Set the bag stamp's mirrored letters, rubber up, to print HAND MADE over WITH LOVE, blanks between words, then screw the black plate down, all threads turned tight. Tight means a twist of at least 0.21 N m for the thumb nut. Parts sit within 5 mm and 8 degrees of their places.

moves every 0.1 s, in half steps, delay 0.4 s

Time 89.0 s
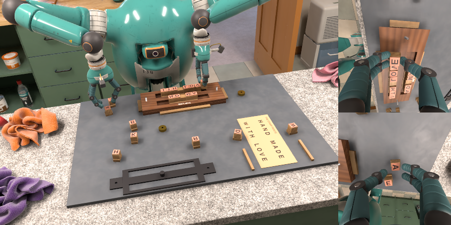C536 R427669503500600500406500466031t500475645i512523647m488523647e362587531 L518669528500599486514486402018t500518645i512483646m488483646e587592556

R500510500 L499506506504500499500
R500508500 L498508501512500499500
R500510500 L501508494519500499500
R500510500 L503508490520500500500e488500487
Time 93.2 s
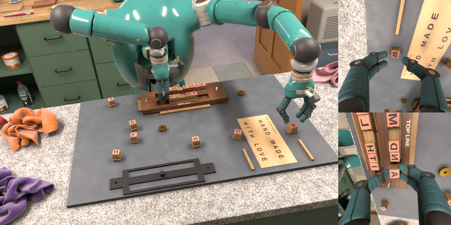C536 R480667508498599512515513402018t500482645i512516647m488517646e409590509 L585669462499600500403499475031t500524645i512476647m488477646e577611536

R507506500497500500500 L500502497
R507508500496500498500 L499504496
R506508501 L498506497500502500500
R503508500 L496506495
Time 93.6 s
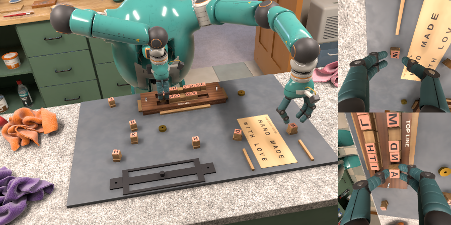C536 R480668508498599512514513402018t500482645i512516647m488517646e409590509 L584669462500600500403500475031t500524645i512476647m488477646e577611536

R502508496 L499508496
R501506492 L500508497
R501506494496500498500 L500510500
R500508500488500497500 L501510502
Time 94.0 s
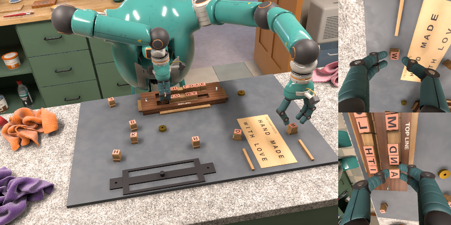C536 R481669508499599511515511402018t500482645i512516647m488517646e410591509 L584670461500600500403500476031t500524645i512476647m488477646e576612535

R501508504483500497500 L501510502
R503506508482500499500 L500510500
R503506508486500498500 L500510500
R504504505 L500510500
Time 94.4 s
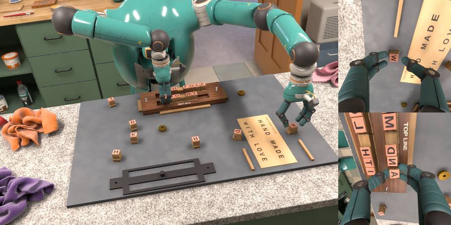C536 R482671507500600509515509401018t500482645i512516647m488516646e410591509 L584671461500600500403500476031t500524645i512476647m488477646e576613535

L500506500
hold
hold
Rt500505498i500496498m500497499 L502504499t500496500i500505500m500504500
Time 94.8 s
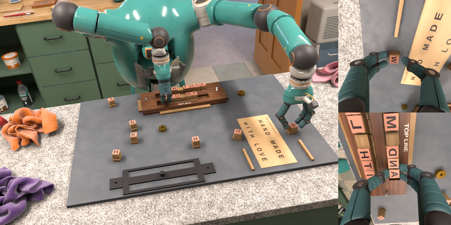C536 R482672508501600497515497401018t500482645i512516647m488517646e410588510 L584674461500600500403500476031t500524645i512476647m488477646e576614535

Rt500501500i500499500m500499500 L502508499502502499500
Rt500499500i500501500m500501500 Lt500496500i500505500m500504500
Rt500497500i500503500m500503500 Lt500496500i500505500m500504500
Rt500496500i500504500m500504500 Lt500496500i500505500m500504500
R500498500t500496500i500504500m500504500 L500498500t500496500m500504500
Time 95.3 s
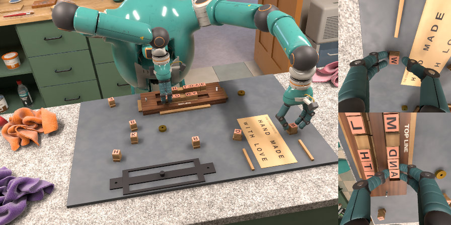C536 R482672508501600497515497401018t500482645i512516647m488517646e410588510 L584674461500600500403500475030t500524645i512477647m488477646e576614535

R500486500i500505500m500503500 L500486500t500498499i500502499m500501500
R498470497i500503500m500502500e496480511 L498468501t500495498i500504498m500503499
R490464483m500502500 L488444507498496501500t500491497i500507497m500506498
R479466465500504500500 L474432515498490501500t500491496
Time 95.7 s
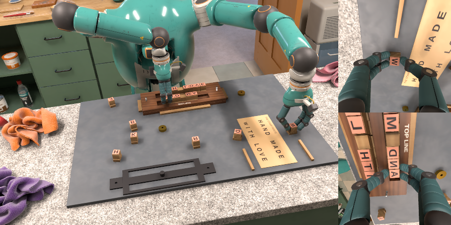C536 R482672508501600498515497401025t500478645i512520647m488520646e410588510 L584675461500600501403500476020t500519646i512483647m488482647e576614534

R466480441500508500500 L446450528499480498500t500490497i500508498m500507498
R456494421501508502500t500499500 L421478541497470500500t500491497
R447500408501510502500 L405494550497464500500e532468543
R446500403500510500500 L397498556497462502500e522470533
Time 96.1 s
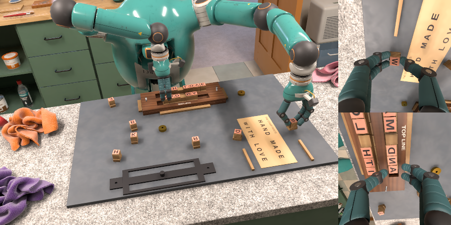C536 R481666506501600497514497401030t500476645i512523647m488523646e407585512 L583666462500600500403500474018t500518645i512484646m488483646e577609537

R445500402500510500500 L391500558497460502500e513476525
R443500400501510502500 L391500558497458502500e506478518
R443502400501512502500 L392504560498458504500e498482507
R443498400500512500500 L391500558498460504500e491478502
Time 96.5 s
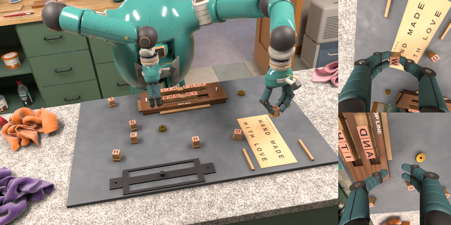C536 R471664488501600498507498400031t500475645i512523647m488523647e399590511 L565662471501600498412500453017t500518645i512484647m488483646e583602545

R445498402500510500500 L390500557497460502500
R445500402500510500500 L390500557497458502500
R449504408500510500500 L391500558498458504500
R456504421498508501500 L391500558496460505500e458474477
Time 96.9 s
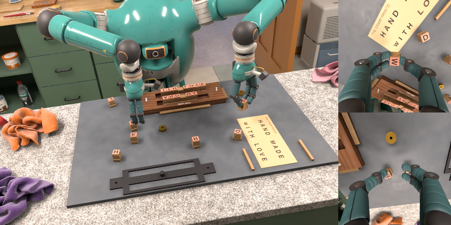C536 R460664469500600499500499400031t500475645i512523647m488523647e397594509 L545662482501600495427498432017t500518645i512484647m488483646e584598548

R472512449498506501500 L391500558496460505500e448470474
R485520474 L391500558498458504500e440470470
R496516491 L391500558498458504500e429470468
L390500559496458505500e420468469
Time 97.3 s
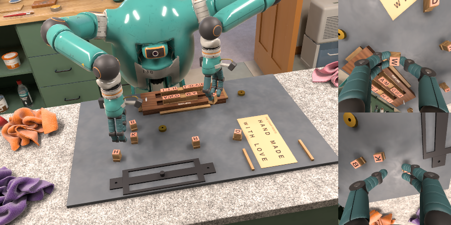C536 R447665446501600500492500400031t500475645i512523647m488523647e402602505 L518662496501600493454494412017t500518645i512484647m488483646e576592543

L392500560496460505500e413470473
L396500557496460505500e405470479
L413510547498466504500e415480483
L436518535498474504500e433490487
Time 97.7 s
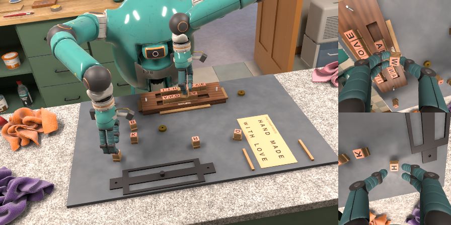C536 R444668441500600500490500401031t500475645i512523647m488523647e403605504 L495662509502600491483491402017t500518645i512484647m488483646e560585536

L463526520
L488530507500496503500
L498522501501498502500
hold
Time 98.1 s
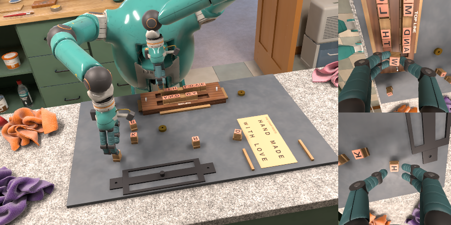C536 R444668441500600500490500401031t500475645i512523647m488523647e403605504 L476662519503599488507488401017t500518645i512484647m488483646e545581533

hold
hold
L502500499
R500502500 L506500498499500498500
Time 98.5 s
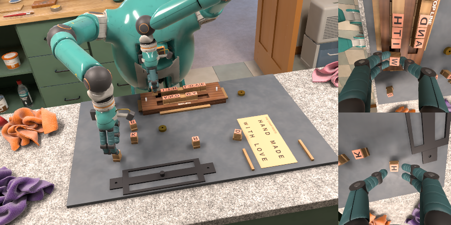C536 R444668441500600500490500401031t500475645i512523647m488523647e403605504 L471668522502599488514488402017t500518645i512484647m488483646e539582531

R500504500500502500500 L510502497499498496500
R500506500 L510502497
R498508501501502502500 L512502499500498497500
R498508501 L513502500
R500508500 L510504500
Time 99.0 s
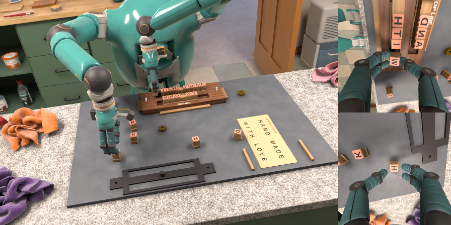C536 R444668441500600499490499401031t500475645i512523647m488523647e403605504 L472668522503599488514488402017t500518645i512484647m488483646e540582531

R500508500 L504506499
R500508500 L501508502
R500508500 L499508506
R501508502 L499506508503500500500
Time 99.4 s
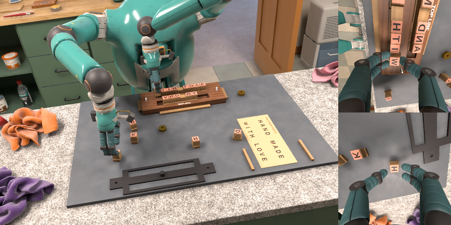C536 R443669441499600500489500401031t500475645i512523647m488523647e403606504 L474668522505599488515488402017t500518645i512484647m488483646e541582531

R501508502 L500506503510500503500
R500508500e501496502 L502508496515500504500
R500508500 L503508490518500504500
R500506500 L501506492516500505500
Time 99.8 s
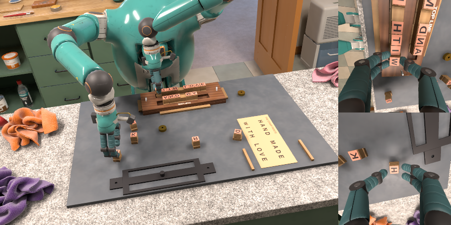C536 R444671441499600500488500401031t500475645i512523647m488523647e403607504 L475670522505599488515488402017t500518645i512484647m488483646e541583531

R500508500 L501504494
R500508500 L500502497
L499502498
hold
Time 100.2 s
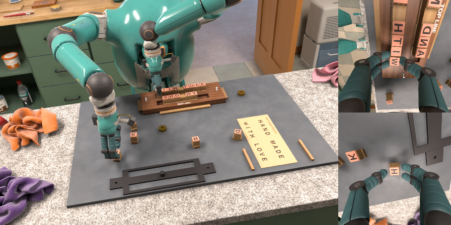C536 R444673441499600500489500401031t500475645i512523647m488523647e403606504 L475671522502600500515499401017t500518645i512484647m488483646e544588529

hold
Ri500499500m500499500 Lt500492497i500508497
R499504498t500505500i500495500m500495500 Lt500496499i500504499m500503499
R497508500500502497500 Lt500501500i500499500m500499500
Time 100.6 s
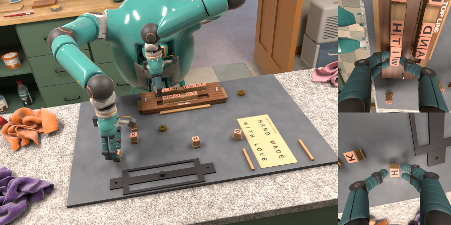C536 R444674441499600500489500401031t500475645i512523647m488523647e403607504 L475672521501600502515502401017t500518645i512484647m488483646e544588529

Ri500494500m500495500 Lt500502500i500498500m500498500
R500502500500500500500t500505500i500495500m500495500 Lt500502500i500497500m500497500
Ri500496500m500496500 Lt500503500i500496500m500496500
Rt500501499i500498499m500499499 L500498500t500505500i500494500m500496500
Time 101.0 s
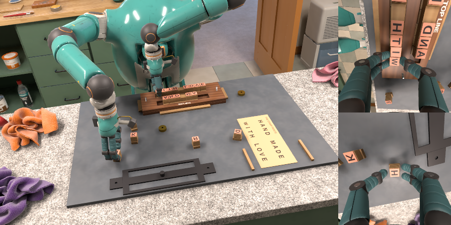C536 R444674441499600500489500401029t500476645i512522647m488522647e403607504 L475672521501600502515502401018t500518645i512484647m488483646e544588529

Rt500504498i500496498m500497498 L500484500t500504500
R500498500t500508497i500493497m500494498 L503470498500504500500i500497500m500498500
R500486500t500509497m500494498 L518464484500516500500
R501468502t500509497i500493498m500494498 L538470464500532500500
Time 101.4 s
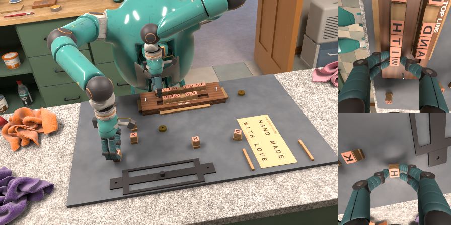C536 R443675441500600500488500401020t500481646i512517647m488517647e403608504 L475672521501600502515502401025t500521645i512480647m488479647e544588529

R506444511500498500500 L564482438501554502500
R513432528 L584494418501574502500e567532510
R527448557503494500500m500494498 L595500410498584501500e564534512
R539474583506490501500e476460518 L597502409497588500500e556536511
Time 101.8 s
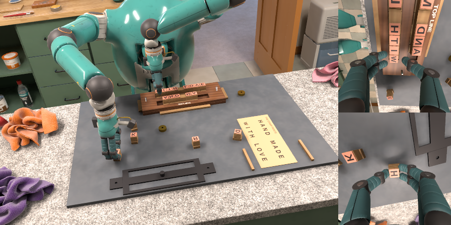C536 R443673441500600500488500401018t500482645i512516646m488517646e403606504 L478666519501600502507502400031t500525645i512476647m488477647e549587530

R544492597506488501500e477466517 L594500408497586500500e546536508
R547498600506488501500e484472515 L591500411498584501500e535534504
R546500603507488500500e490476513 L593502411500584500500e526530501
R548500602507488500500 L593500411499586498500
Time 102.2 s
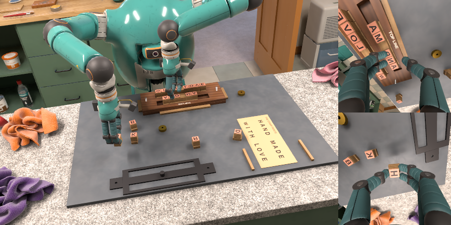C536 R447662448500600501490501400018t500482645i512516646m488517646e400600506 L493665504500600502461502408031t500525645i512476647m488477647e560593532

R547502600507488500500 L590500413497584500500
R547500597507490500500 L586500414497582500500
R547500597507490500500 L582502419497578500500
R548500602507488500500e526480505 L577506426497572500500
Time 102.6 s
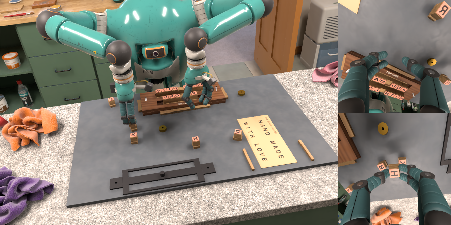C536 R458661472499600505501505400018t500482645i512516646m488517646e396592510 L516665482499600502411500455031t500525645i512476647m488477647e569602533

R541506589506490501500 L555510447497552500500
R533516568504492499500 L529520471499528498500
R520524540 L509518488499512498500
R507530517
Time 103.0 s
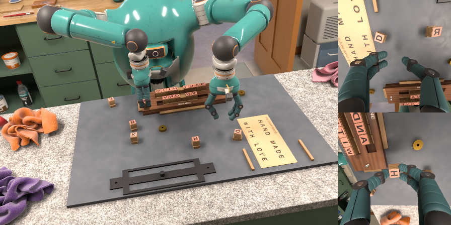C536 R469661494499600509509509401018t500482645i512516646m488517646e399589511 L534665464499600501401499512031t500525645i512476647m488477647e566608530

R502524503
L500500500
R499502498500498500500
hold
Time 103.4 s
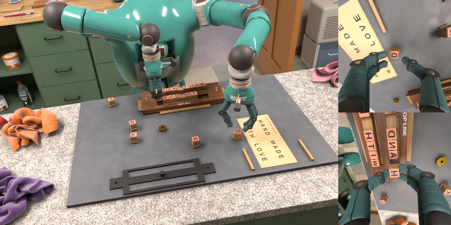C536 R475664506498599512514512402018t500482645i512516646m488517646e403588511 L540668458499600501405499531031t500525645i512476647m488477647e565611528

hold
R500502500503504498500 L500502500
R499506498505508494500 L499504498
R500508497506508491500 L499506498500498500500
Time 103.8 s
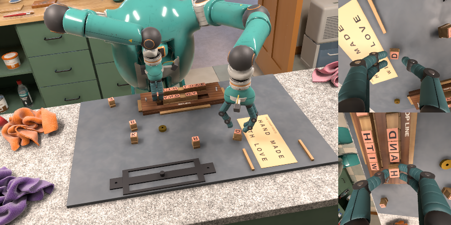C536 R475667507498599512514512402018t500482645i512516646m488517646e403590510 L540668458499600500405499531031t500525645i512476647m488477647e565611528

R506506498 L499506498499498498500
R508506501 L500506500499498498500
R507508502 L502508499
R502508499 L502508499
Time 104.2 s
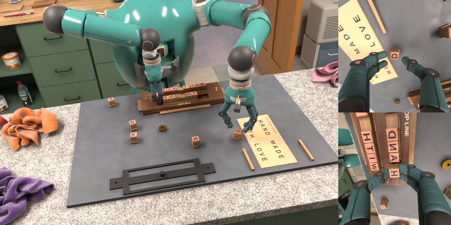C536 R475668507501599514512514402018t500482645i512516646m488517646e402591510 L540669458499600500405499531031t500525645i512476647m488477647e565611528

R500506493 L500508500
R501506492497500500500 L498508501
R502506499490500500500 L500508500
R501508504483500500500 L500508500
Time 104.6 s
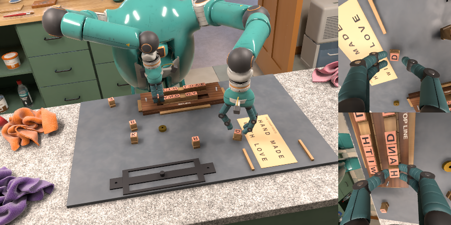C536 R476670507504599515510515402018t500482645i512516646m488517646e402592509 L540671457500600500405500530031t500525645i512476647m488477647e565612528

R498508507480500500500e506476511 L500508500
R498506507483500500500 L500508500
R498504504 L500508500
L500508500
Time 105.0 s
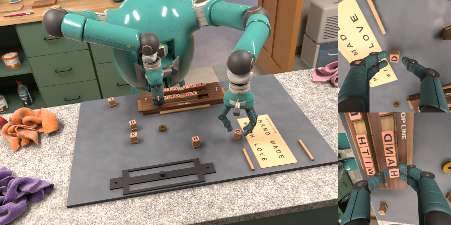C536 R476671506504599512511512401018t500481645i512516646m488516646e402592509 L540672457500600500405500530031t500525645i512476647m488477647e565613528

hold
hold
hold
Rt500505498i500496498m500497499 L500502500500502500500t500495500i500506499m500505500
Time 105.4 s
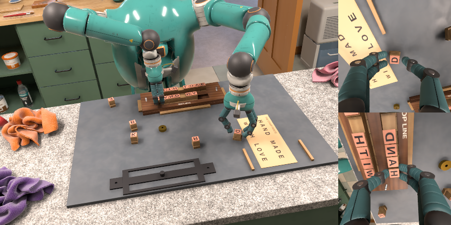C536 R476672507503600501511501401018t500482645i512516646m488516646e403589511 L540674458500600500405500530031t500525645i512476647m488477647e565613528

Rt500501500i500499500m500499500 L499504498
Rt500499500i500501500m500501500 L499504498502502499500t500495500i500506500m500505500
Rt500497500i500503500m500503500 Lt500495500i500505500m500505500
Rt500497500i500504500m500504500 Lt500499500i500501500m500501500
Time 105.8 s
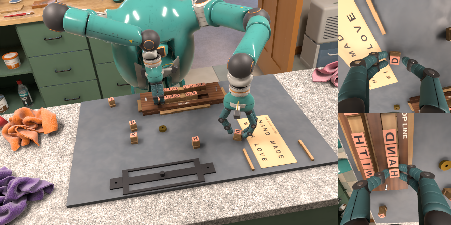C536 R476672507503600501511501401018t500482645i512516646m488516646e403589511 L540674458500600500405500530031t500524645i512476647m488477647e565614528

R500498500t500496500i500504500m500504500 L500498500t500496499i500503499m500503499
R501484502t500498500i500505500m500503500 L500486500t500492497i500505498m500506498
R497470502t500498500m500503500 L500468503t500490496i500507497m500507497
R476464505498496501500 L496444511498490501500
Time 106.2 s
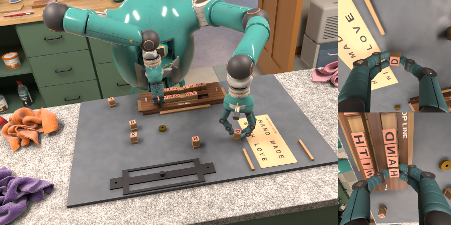C536 R476672507503600501511501401022t500479645i512518647m488518646e403589511 L540675457501600500405500531020t500519646i512482647m488482647e564614527

R450468510498490501500 L489432526498476501500t500491497i500508498m500508498
R416480517500482503500e420488527 L478448548497450500500
R389494525500478503500e396498535 L471474571496428501500
R379500528500476503500e385510543 L466492582495416504500
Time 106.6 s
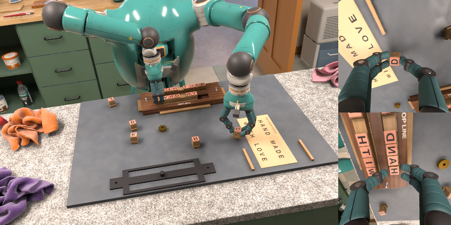C536 R475668507503600501511501401030t500476645i512523647m488522646e400586512 L540670458500600500405500530017t500517645i512483646m488483646e565611528

R377500526500476503500e383516554 L463496587495410504500
R386504524501478504500e393522557 L462504590495408504500
R398504521500480503500e408524561 L462500590495408506500
R431510514500486503500 L464500589496408508500
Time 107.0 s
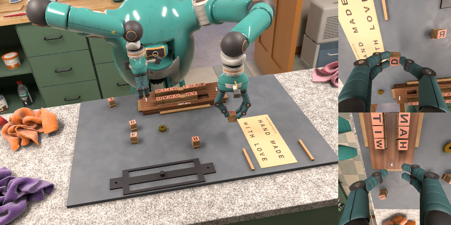C536 R455664511502600500524500403031t500476645i512523647m488523646e379586520 L535661470501600497401500489017t500518645i512483647m488483647e574603536

R463520507500492503500 L462500590496408508500
R488518501 L463500587496410508500
R497510500 L464500589496408508500e507474522
L468506578496418508500
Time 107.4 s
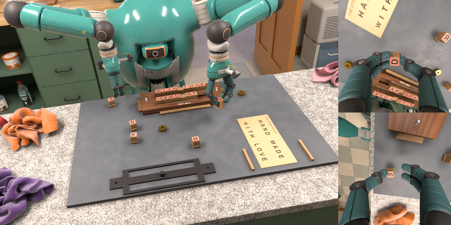C536 R432665516501600500539500408031t500476645i512523647m488523646e358591532 L527661489501600493429496429017t500518645i512483647m488483647e582599545

L474516562496436508500
L483526537498458507500
L494530515500480503500
L498524504
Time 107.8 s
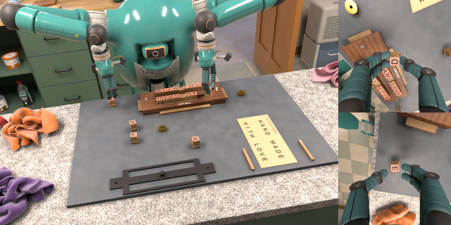C536 R429668517500600500541500409031t500476645i512523647m488523646e357592532 L519661508502599489488490401017t500518645i512483647m488483647e583594549

hold
L500502500
hold
hold
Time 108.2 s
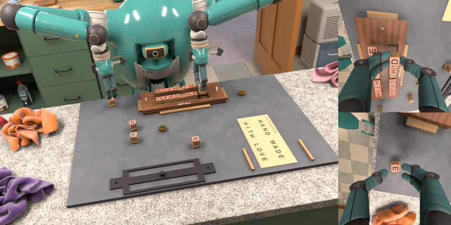C536 R429668517500600500541500409031t500476645i512523647m488523646e358592532 L516666515502599488514488402017t500518645i512483647m488484647e584595549

L498502501
R500502500 L496506501499502498500
R500504500 L494508499497504500500
R499506498 L493510498496504501500
R500508497 L496510498
R500510497 L498508501
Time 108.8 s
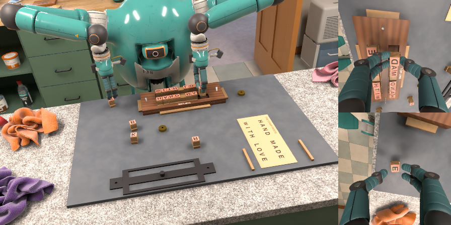C536 R429668517500600500541500409031t500476645i512523647m488523646e358592532 L516667515502599488514488402017t500518645i512483647m488484647e583596548

R499510498 L501506504
R500510500 L500506507
R500510500 L500506503507500500500
R500508500 L500508497516500501500
